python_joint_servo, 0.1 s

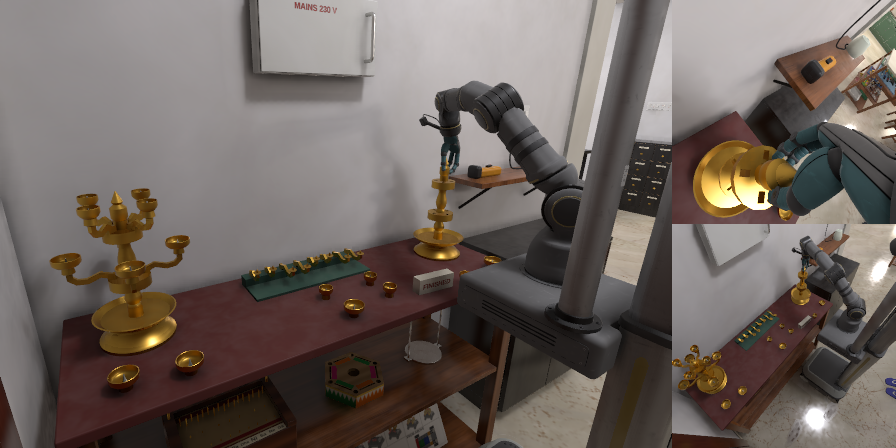R joints -27 39 -62 73 19 75 56, 529 -126 293, -2 32 -95, 11 -94 -32, 24, tips 5 22 103, 22 58 105, 5 59 105. Torso joints 560. Base. Camera -350 845 523, 80 -51 -32, -53 -85 1
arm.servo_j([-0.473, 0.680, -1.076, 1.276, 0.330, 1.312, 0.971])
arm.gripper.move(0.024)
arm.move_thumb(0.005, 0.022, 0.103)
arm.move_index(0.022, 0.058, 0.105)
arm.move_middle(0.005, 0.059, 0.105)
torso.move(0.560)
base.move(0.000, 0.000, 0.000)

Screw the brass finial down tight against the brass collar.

arm.servo_j([-0.453, 0.754, -1.116, 1.195, 0.365, 1.449, 1.249])
arm.gripper.move(0.009)
arm.move_thumb(0.022, 0.055, 0.088)
arm.move_index(0.018, 0.040, 0.099)
arm.move_middle(0.004, 0.042, 0.098)
